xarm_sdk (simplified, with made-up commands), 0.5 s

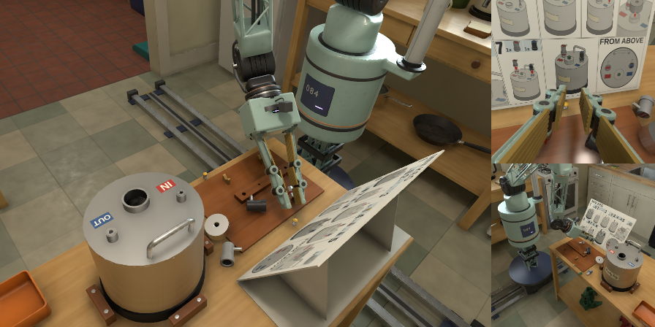R 590 281 87, 25 73 -63, 95 -32 0, 26. Camera 1094 581 720, -54 -49 -69, -73 68 9
arm.set_servo_cartesian([590.4, 281.2, 86.5, 179.6, -50.7, 71.9])
arm.set_gripper_position(126)

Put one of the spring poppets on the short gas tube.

arm.set_servo_cartesian([582.8, 287.9, 67.4, 180.1, -50.5, 71.8])
